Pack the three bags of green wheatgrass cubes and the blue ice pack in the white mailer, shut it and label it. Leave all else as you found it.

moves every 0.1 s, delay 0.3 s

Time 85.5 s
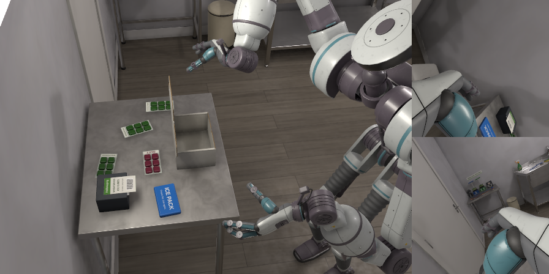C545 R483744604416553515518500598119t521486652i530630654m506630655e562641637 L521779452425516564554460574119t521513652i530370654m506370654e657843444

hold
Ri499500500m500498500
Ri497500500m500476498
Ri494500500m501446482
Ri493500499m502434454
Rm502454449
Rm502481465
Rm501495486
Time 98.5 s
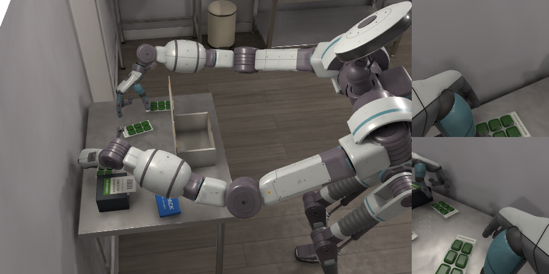C545 R416809603517590460408500462070t521496653i521619655m508554593e540777649 L392808523501589545600500498040t522483653i521401655m508446593e524780461

R506516487t500503500i500498500
R503517493t500508501i501492501m500500498
R501511497t500499500i500501500m500500501
Rt500498499i500503499
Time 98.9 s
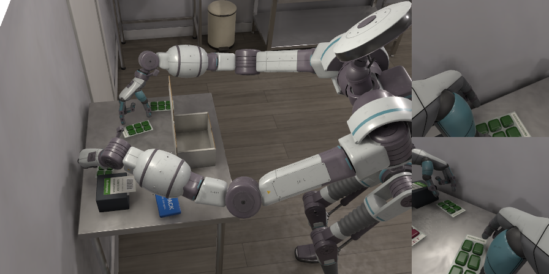C545 R419814596517590460408500461065t522500654i521616655m508555592e542781649 L392808524501589545600500498040t522483653i521401655m508446593e524779461

R500500500t500496499
Rt500501500i500498500m500500499
Ri500498500m500499500
R500500501t500505500i500495500m500499500
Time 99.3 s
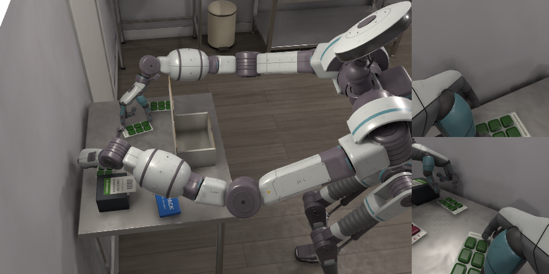C545 R419817595517590460408500461065t522500653i521616654m508555593e543783648 L392808524501589545600500498040t522483653i521401655m508446593e524780461

Rt500508500i500493500
Rt500510500i500490500
R500500499t500511500i500489500m500501500
Rt499510500i500489500
Rt499501500i500497500
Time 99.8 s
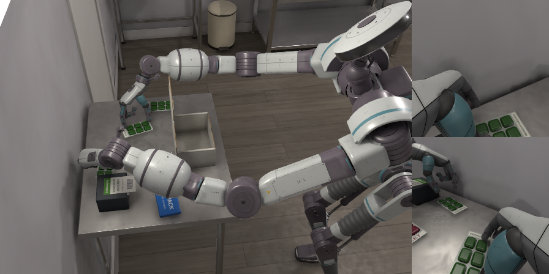C545 R419817595517590459408500461052t522508654i522607655m508554593e543782649 L392808524501589545600500498040t522483653i521401655m508446593e524779461

Rt500508500i501490500m500500497
Rt501515499i502483499m500499496
R500498500500499500500t501518499i502481499m500500496
R500484501501497501500m500500496
R501468505502494502500m500500496
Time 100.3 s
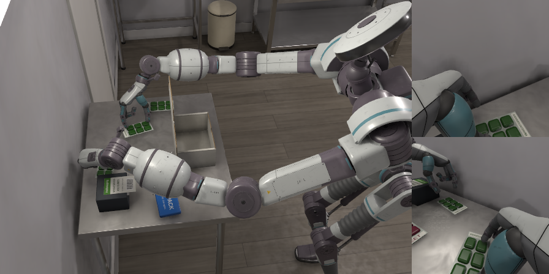C545 R419817595517590460408500461050t522509654i521605655m508554590e542782648 L392808524501589545600500498040t522483653i521401655m508446593e524780461

R505459518503492503500m500500496
R510462533503490504500m500500496
R512467544503490504500
R513472548503490503500m500500496
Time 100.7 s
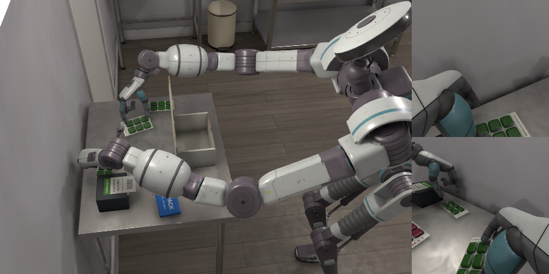C545 R420806598517591463411498454050t522509654i522605655m508554585e541778650 L392808523501589545600500498040t522483653i521401655m508446593e524779461

R515474549503490503500e507481520
R519476547503489503500e511483521
R528478542503489503500m500501498e517488525
R538482536503489503500e525494529
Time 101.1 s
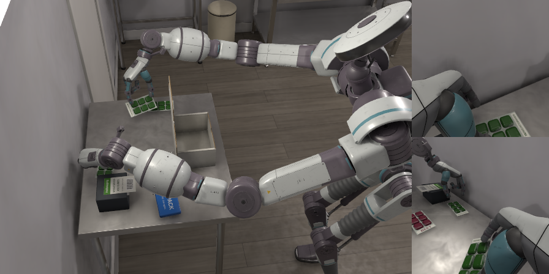C545 R426794617516594470419495442050t522509654i522605655m508555581e544771658 L392808524501589545600500498040t522483653i521401655m508446593e524780461

R547488527503489504500e534499533
R552493518503489504500e540502534
R556498511502489503500e544502533
R557500505502489502500
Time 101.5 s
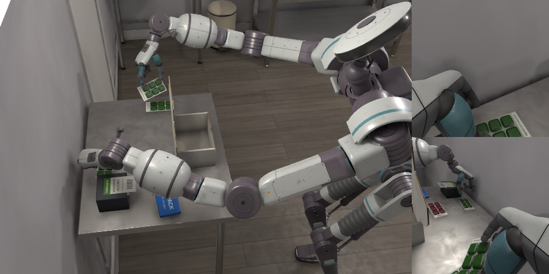C545 R440786632514596477429494430051t522509654i522605655m508555579e555768670 L392808524501589545600500498040t522483653i521401655m508446593e524780461

R556499496502489503500
R553500484503488504500
R542499467503487504500
R529497452503487503500
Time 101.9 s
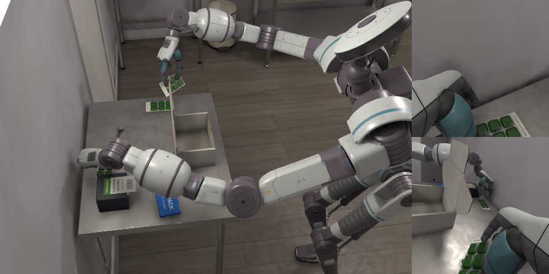C545 R464785634511598484441493419051t522509654i522605655m508556579e574768684 L392808524501589545600500498040t522483653i521401655m508446593e524779461

R516498443503489503500e488506492
R508498441502490503500e480508487
R505497441502490503500e475510482
R506496441502490503500e473511479
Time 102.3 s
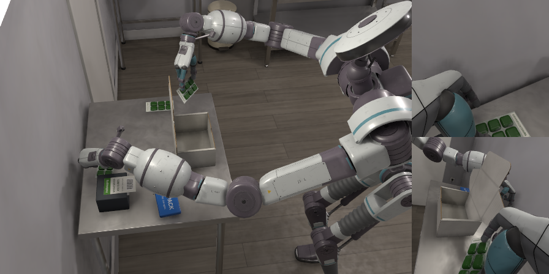C545 R477785617507599491457495410051t522509654i522605655m508556579e578769685 L392808524501589545600500498040t522483653i521401655m508446593e524779461

R507496441502490504500e472510477
R507498441502490504500e472510476
R506498441502490504500
R506500443502491504500
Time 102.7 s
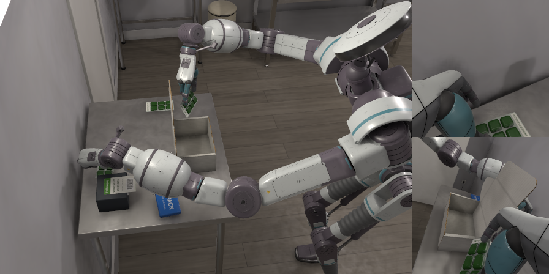C545 R479784594503600496470497405051t522509654i522605655m508556579e567773677 L392808524501589545600500498040t522483653i521401655m508446593e524779461

R505513447501491503500t501522498i501484498
R504528458501493503500t499497500i498507501m500499514
R503542475501496502500i498510501
R502531491
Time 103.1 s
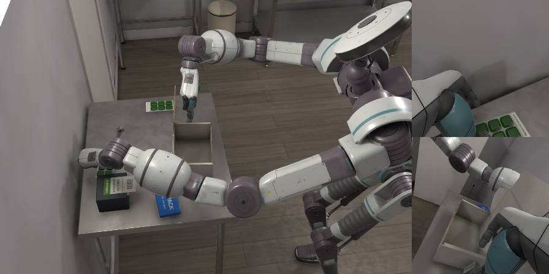C545 R480785570498600500483500401023t522527653i523586653m508556579e555777666 L392808523501589545600500498040t522483653i521401655m508446593e524780461

hold
R500503500499500500500
hold
R499500499
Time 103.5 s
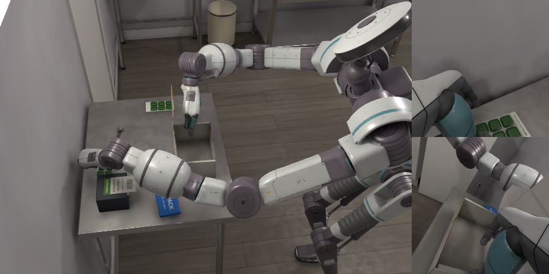C545 R481795564497600502487501401034t521520653i521596654m508554592e554782663 L392808524501589545600500498040t522483653i521401655m508446593e524780461

hold
hold
R501488504499503500500t500498500i500502500
R503478509498507499500t500497500i500503500
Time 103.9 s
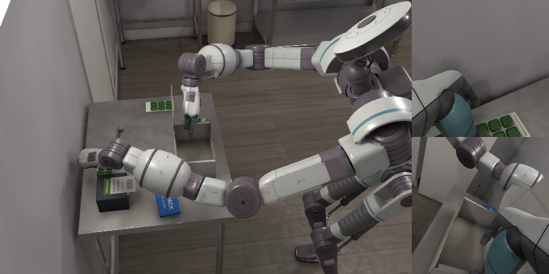C545 R481796564497600502487501401035t521520653i521596654m508554593e554782662 L392808524501589545600500498040t522483653i521401655m508446593e524780461

R505481514497513498500
R506493518496516497500
R506500521495518497500
R506502522495518497500
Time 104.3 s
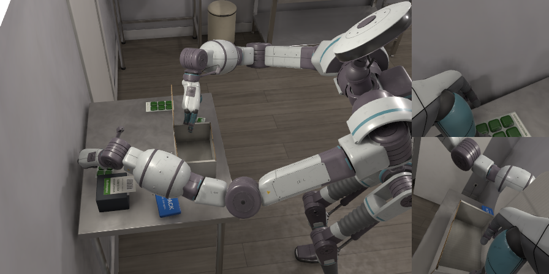C545 R482789567498600500477499403039t521517653i521598654m508554593e557780666 L392808523501589545600500498040t522483653i521401655m508446593e524780461

R507503521496518497500
R507502520496518497500
R507502520496518497500
R507502520495518497500
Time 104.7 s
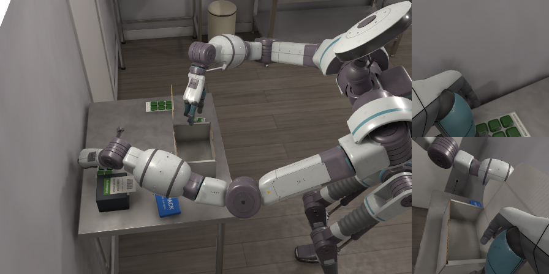C545 R485790575502600493453495412039t521517653i521599654m508554593e568779675 L392808524501589545600500498040t522483653i521401655m508446593e524780461

R507503521495518497500
R506503521495518497500
R506503520496518497500e528486519
R506504519496518497500
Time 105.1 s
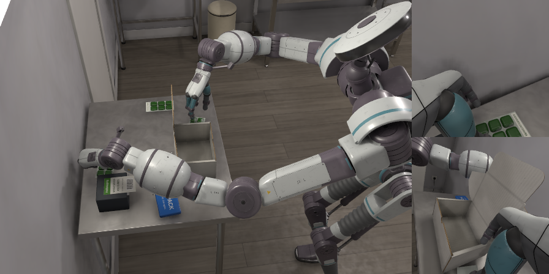C545 R488791583504599486431492428039t521517653i521599654m508554593e580777683 L392808524501589545600500498040t522483653i521401655m508446593e524780461

R505504519496517498500
R504506519496517497500
R502507518495518497500
R500508516495518497500
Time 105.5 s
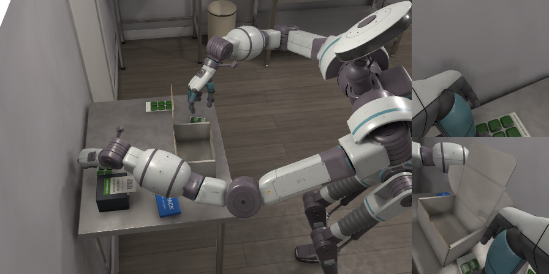C545 R490792591503598479415492449039t521517653i521599654m508554593e591771690 L392808524501589545600500498040t522483653i521401655m508446593e524779461

R499509515496518497500
R498510514496518497500
R497511514496518497500
R496512513496518497500
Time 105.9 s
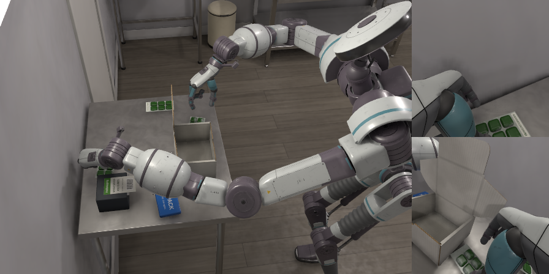C545 R491795597501596472404493473039t521517653i521599654m508554593e600767695 L392808524501589545600500498040t522483653i521401655m508446593e524779461

R494513512496518497500e505501501
R492514511496517498500
R492512509497515498500
R494510506498512498500
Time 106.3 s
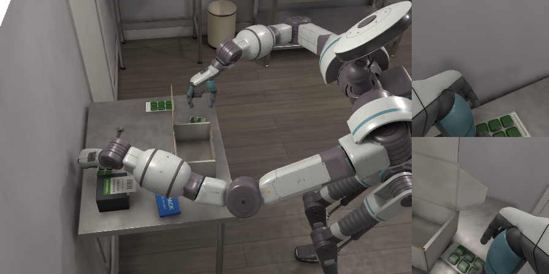C545 R489800603497594466400497500039t521517653i521599654m508554593e603767696 L392808524501589545600500498040t522483653i521401655m508446593e524779461

R497506503499507499500
R499503501
hold
hold
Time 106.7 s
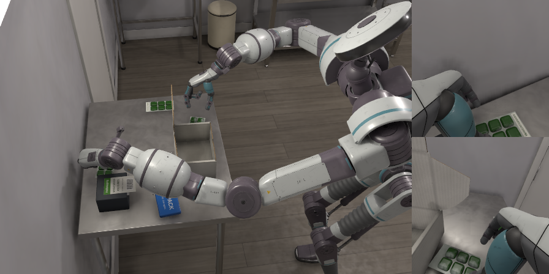C545 R486804605494593463401500517039t521517653i521599654m508554593e604770695 L392808524501589545600500498040t522483653i521401655m508446593e524780461

R498506489t500502500i500499500
R496514478t501506500i501495500m500500499
R495521471t500502500i500499500m500500501
R496524473t500504500i500496500m500499500
R498524481t500499500i499500500m500500501
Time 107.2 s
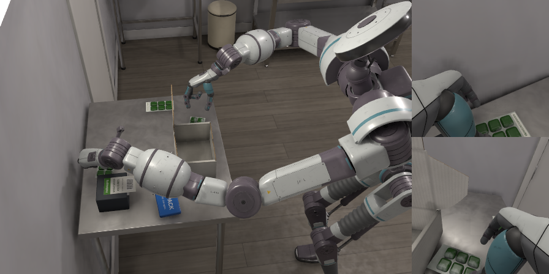C545 R486806603493593463401500517038t521518653i521598654m508554593e601775692 L392808524501589545600500498040t522483653i521401655m508446593e524780461

R499521491500500500500t500499500
R500512497i500501500
R500505499
hold
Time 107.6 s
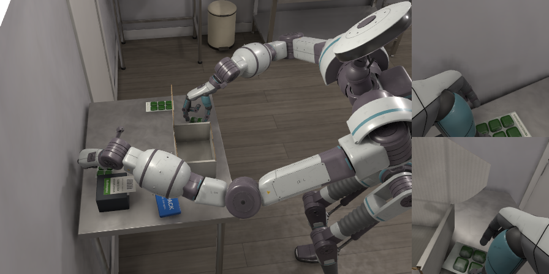C545 R484815594494593463401500517033t522521653i521595654m508554593e597785686 L392808523501589545600500498040t522483653i521401655m508446593e524780461

hold
R499501501t500502500i500498500
R499502502t500505500i501495500
R499501501t500508500i501492500
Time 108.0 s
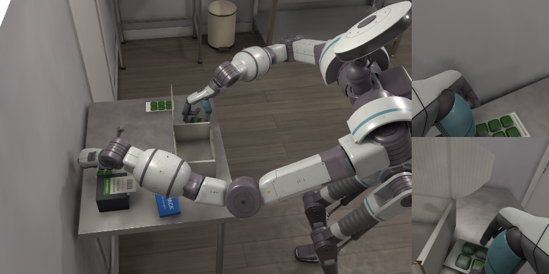C545 R484818593494593463401500517035t522520653i521596654m508554593e598786686 L392808524501589545600500498040t522483653i521401655m508446593e524780461

R499500499t500499500
Rt500505499m500500499
Rt500507499i500495499m500500496
Rt500509499i500494499
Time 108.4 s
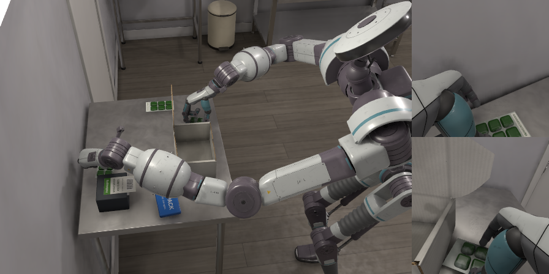C545 R483818594494593463401500517028t522523653i522590655m508554593e597786686 L392808524501589545600500498040t522483653i521401655m508446593e524780461

Rt500508499i501493499m500500496
R500500501t500507499i501494499m500500496
R499488508t500507499i501493499m500500496
R498474515t500508499i501492499m500500496e501478511
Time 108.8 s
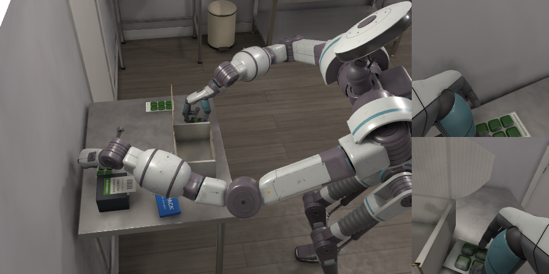C545 R483818593494593463401500517021t523529652i522587654m509554589e597786686 L392808524501589545600500498040t522483653i521401655m508446593e524780461

R498458516500499500500t500509498i501491498m500500497
R499450511500497500500t500510498m500500497
R499447503500496500500t500511498i501490498
R499449494500495500500t500512498i501489498m500501498
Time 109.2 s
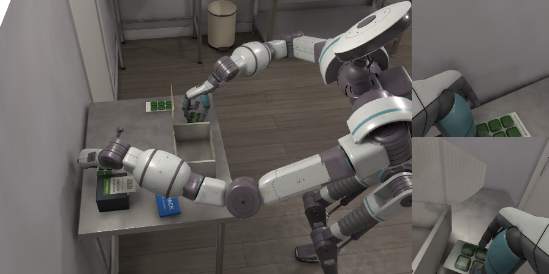C545 R483808598494593463401500517021t522529653i523586654m509555584e597779689 L392808524501589545600500498040t522483653i521401655m508446593e524779461

R498456478500494500500t501513497i502488497m500501498
R499466463500494500500
R499478452500494499500t501515497i502486497m500500498
R499486448500494500500
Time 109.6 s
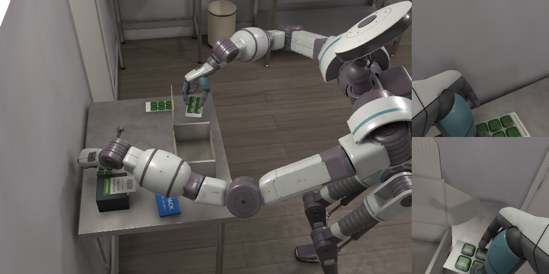C545 R483787595496593463400499510021t521529653i522586654m509555581e590774689 L392808524501589545600500498040t522483653i521401655m508446593e524779461

R500494445499494500500e459516469
R501499445499495500500
R500504446500495500500
R500510448500495500500
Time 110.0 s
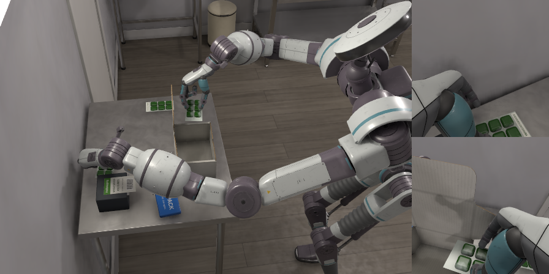C545 R482781574500593463400500501021t521530653i523587655m509555579e573781677 L392808524501589545600500498040t522483653i521401655m508446593e524779461

R500521452500495500500
R501531460499496500500
R501541475499497501500
R501549489e516520497
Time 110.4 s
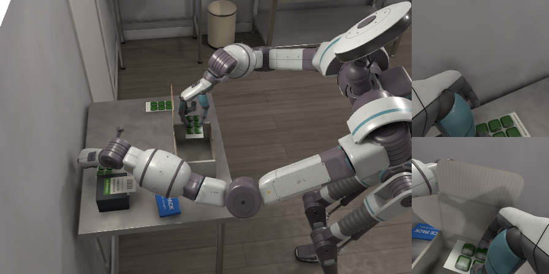C545 R482786553503593463400501494021t521530653i523587655m509555579e560789663 L392808523501589545600500498040t522483653i521401655m508446593e524780461

R501551497e521518503
R501547500
R500538501
R500527501t501511497i501488497m500501499
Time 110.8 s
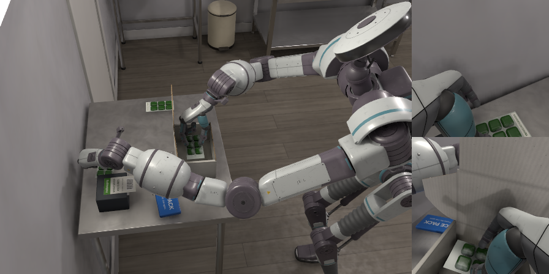C545 R482804546503593462400500491021t521530653i523587655m509555579e564798659 L392808524501589545600500498040t522483653i521401655m508446593e524780461

R500514500t501509498i501490498
Rt501504499i501495499
Rt501506499i501494499
Rt501508498i501492498
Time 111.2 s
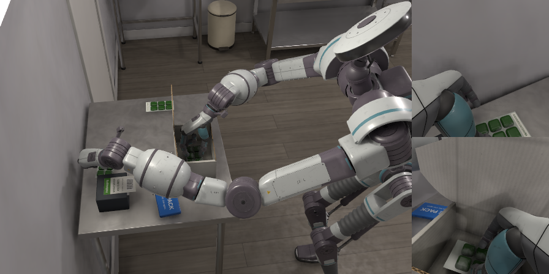C545 R482817546503592462400500491021t521530653i522586655m509556579e569802660 L392808524501589545600500498040t522483653i521401655m508446593e524780461

Rt501511498i501489498
Rt501513497i502487497 Le499494493
Rt501514497i502486497 Le497488486
Le497484482
L500500499e497484483
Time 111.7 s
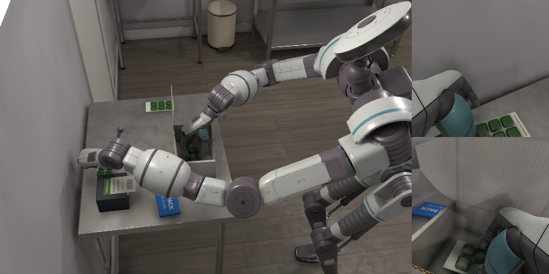C545 R482817546503592462400500492021t522529653i523586655m509556578e569802660 L392808524501589545600500498040t522483653i521401655m508446593e524779460

Le497482484
L500499500e497481486
Le497481487
Le497481488
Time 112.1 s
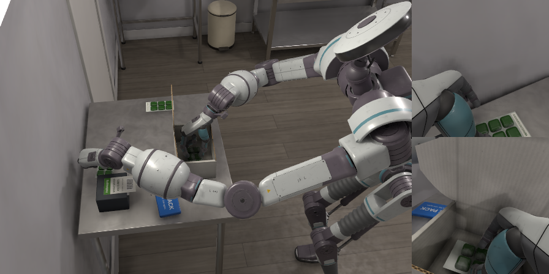C545 R482817546503592462400500492021t522529653i523586655m509556578e569802660 L392808524501589545600500498040t522483653i521401655m508446593e523772453

Le497481489
Le497479491
Le497480493
hold
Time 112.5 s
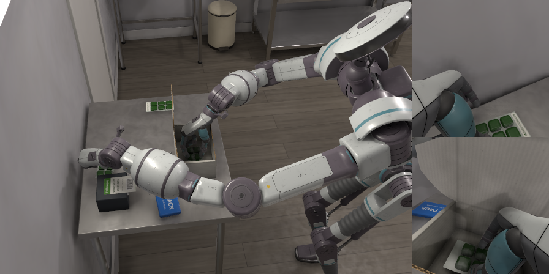C545 R482817546503592462400500492021t522529653i523586655m509556578e569802660 L392809524501589545600500498040t522483653i521401655m508446593e521764448

hold
hold
hold
Rt501513497i501487497m500499501 L502504507503502500500t500497500i500503500
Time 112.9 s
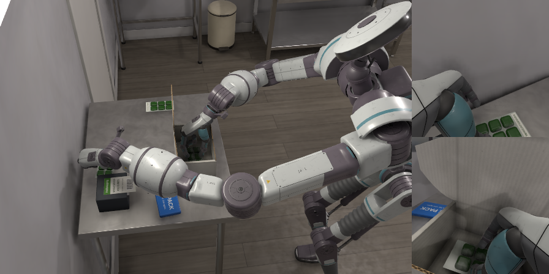C545 R482817546503592462400500492021t522529653i523586655m509556578e569802660 L392808523501589545600500498040t522483653i521401655m508446593e521759447

Rt500505499i500496499m500498506 L504510514507505500500t500494500i500505500m500500499
Rt500495500i499506500m500501509 L504518519509506500500t500498500i500501500m500499500
Rt500490500i499510500m500499511 L503521518508505500500t500497500i500503500
Rt500489501i499510500m500498507 L503521514505504500500t500501500i500499500m500500501
Rt500494500m500499505 L502519509
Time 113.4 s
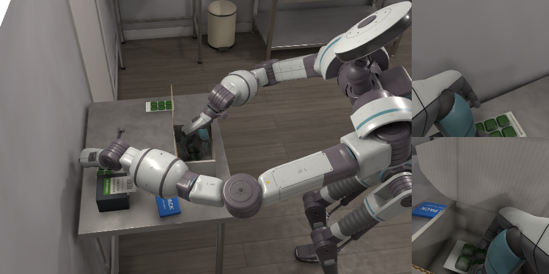C545 R482816546503592462400500492021t521529653i522587654m509555582e569802660 L393811528504586550600500493035t522480653i522404655m508446592e521764449

Rt500498500i500501500 L501511503501500500500i500499500
L501505502
hold
L500500500
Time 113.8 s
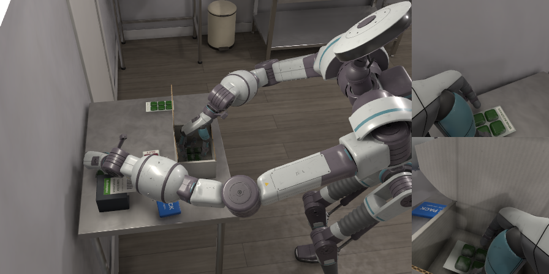C545 R482816546503592462400500492035t521520653i521597654m509554592e569802660 L394819533506583555599500489035t521480653i522404655m508446593e522769454

Lt500498500i500502500
L500500501t500495500i500505500
Lt500491500i501508500
Lt500489500i501510500
L500500499t500498500i500503500e499497498
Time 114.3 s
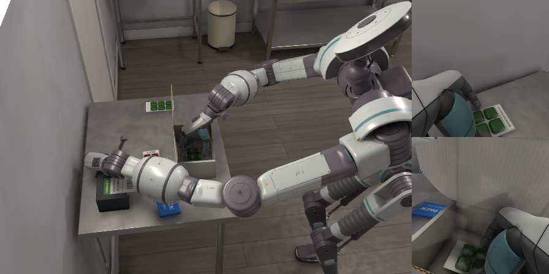C545 R482816546503592462400500492036t521519653i521596654m509554592e569802660 L394819533506583556599500489033t522479653i522405655m508446593e522769454

Lt500494499i501508499m500500497
Lt500493498i501509498m500501496
Lt500492498i501509498m500500496
Lt500491498i501509498m500500496
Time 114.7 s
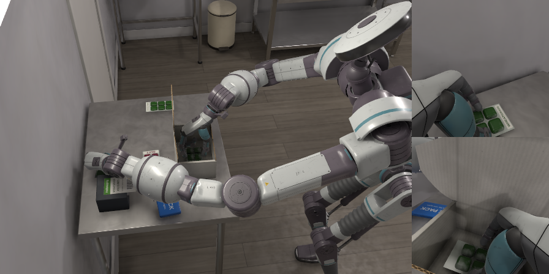C545 R482816546503592462400500492036t521519653i521596654m509554592e569802660 L394819533506583556599500489022t522471653i523413655m508446592e522768453

R500497500t500499500i500502500 L500498500i501510498m500500496
R500483500t500495500i500505500 L500484500t500489498i501511498m500500496
R500467500t500492500i500509500 L500466500499499500500t500488498i501512498m500500496
R500453500t500490500i500510500e480481499 L501450499i501512497m500500496
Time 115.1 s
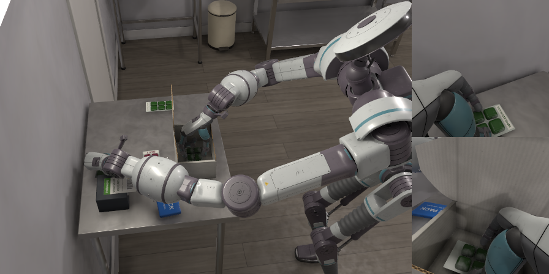C545 R482816546503592462400500492036t521519653i521596654m509554592e569802660 L394819533506583556599500489021t522471653i523414655m508446587e522768453

R500448503t500489500i500511500e478477500 L504445496499499500500t500490498i501511497m500500497
R499451515t500489500i500511500 L510446489499499500500t501488498i502512497m500499497e502473472
R498462529500500499500t500489500i500511500 L517451481498499500500t501486497i502514497
R498477544t500491500i500508500 L524460471498499500500t501484496i502516496m500499498
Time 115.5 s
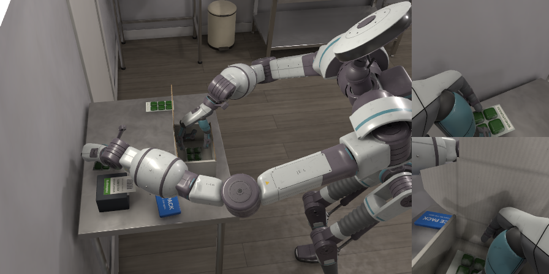C545 R482799546503592462400499492053t521508653i521608655m509554592e562796660 L395802532505583555600500490021t522471653i522414655m508446582e521760448

R498490553 L530469465499499499500t501483496
R498497557 L534477460499499499500
R497498557499500500500 L535482459499499500500e526494449
R496499557499500499500 L536485457e529493450
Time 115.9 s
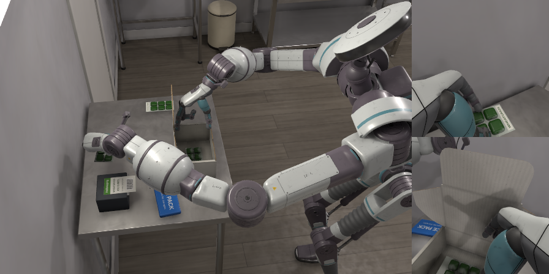C545 R482788562503592462400500492071t521496653i521620655m509554592e568787670 L404785522504585553600500493022t522471653i522414655m508445579e525753430

R493500557 L536485457500499499500e530493453
R488503555 L536485457499499499500e530493457
R482508553499500500500 L535486458e533495459
R475511549 L535485458499500499500e533492462
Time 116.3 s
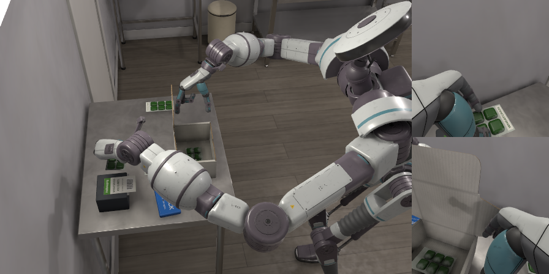C545 R480787586504592461400500491071t521496653i521620655m509554592e583778684 L418778504502586552600501495022t521471653i522414655m508445579e537750409

R471515546 L536486458499499499500e535492463
R467517542 L537486459499499499500e536491465
R465519540500500500500 L539487461e539492466
R464518539 L544487467499500499500e540491468
